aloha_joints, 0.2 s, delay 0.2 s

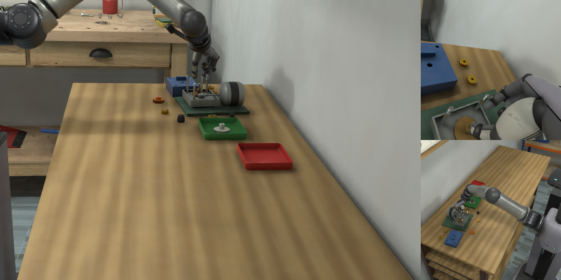R joints 148 43 -95 88 86 -70 -87, 168 -634 98, 21 21 -96, 70 -71 0, 13, tips 13 21 104, 13 57 106, 5 37 62, -8 34 55. Torso joints 713. Base. Camera -1640 -605 549, 94 -4 -34, -2 -100 4
[2.576, 0.746, -1.656, 1.544, 1.494, -1.223, -1.523, 0.16, 0.013, 0.021, 0.104, 0.013, 0.057, 0.106, 0.005, 0.037, 0.062, -0.008, 0.034, 0.055, 0.713, 0.000, 0.000, 0.000]

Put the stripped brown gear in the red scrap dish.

[2.556, 0.825, -1.580, 1.548, 1.542, -1.156, -1.609, 0.16, 0.012, 0.021, 0.105, 0.012, 0.057, 0.106, 0.005, 0.037, 0.062, -0.009, 0.034, 0.056, 0.713, 0.000, 0.000, 0.000]
